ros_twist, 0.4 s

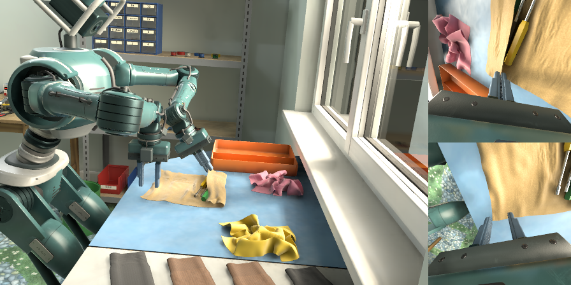R 296 -116 787, 1 1 -100, 100 0 1, 35. L 451 77 778, 57 0 -82, -82 5 -57, 2. Base. Camera 541 -1229 1242, -6 96 -28, 100 7 6

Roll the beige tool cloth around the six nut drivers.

right_twist: {linear: {x: 0.000, y: 0.000, z: 0.000}, angular: {x: 0.00, y: 0.00, z: 0.00}}
right_gripper: {position: 0.035}
left_twist: {linear: {x: -0.016, y: -0.001, z: -0.021}, angular: {x: 0.00, y: -0.13, z: 0.00}}
left_gripper: {position: 0.000}
cmd_vel: {linear: {x: 0.000, y: 0.000}, angular: {z: 0.000}}
